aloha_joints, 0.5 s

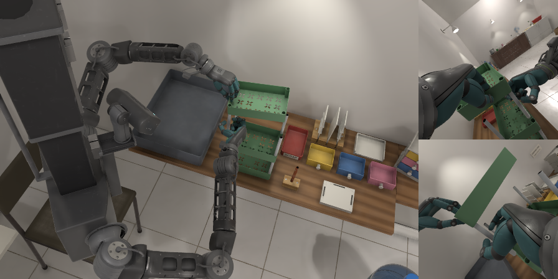R joints 69 22 -69 94 34 -20 120, 598 156 299, -3 100 -8, 100 3 6, 14, tips 17 26 107, 17 65 108, 6 43 70, -10 40 62. L joints 128 57 -112 93 -52 40 161, 616 197 373, 28 -32 -91, -63 65 -42, 0, tips 15 -41 124, 21 -53 126, 4 -52 125, -13 -49 121. Torso joints 209. Base. Camera 61 -747 1500, 28 55 -79, 92 -38 6
[2.231, 1.000, -1.947, 1.631, -0.905, 0.693, 2.809, 0.00, 0.015, -0.041, 0.124, 0.021, -0.053, 0.126, 0.004, -0.052, 0.125, -0.013, -0.049, 0.121, 1.201, 0.389, -1.196, 1.648, 0.595, -0.341, 2.098, 0.14, 0.017, 0.026, 0.107, 0.017, 0.065, 0.108, 0.006, 0.043, 0.070, -0.010, 0.040, 0.062, 0.209, 0.000, 0.000, 0.000]

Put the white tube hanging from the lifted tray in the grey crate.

[2.230, 1.002, -1.946, 1.632, -0.905, 0.690, 2.808, 0.00, 0.015, -0.078, 0.103, 0.019, -0.026, 0.110, 0.004, -0.043, 0.120, -0.012, -0.043, 0.118, 1.201, 0.385, -1.195, 1.646, 0.593, -0.343, 2.097, 0.15, 0.018, 0.026, 0.106, 0.017, 0.068, 0.107, 0.006, 0.043, 0.074, -0.010, 0.040, 0.065, 0.209, 0.000, 0.000, 0.000]
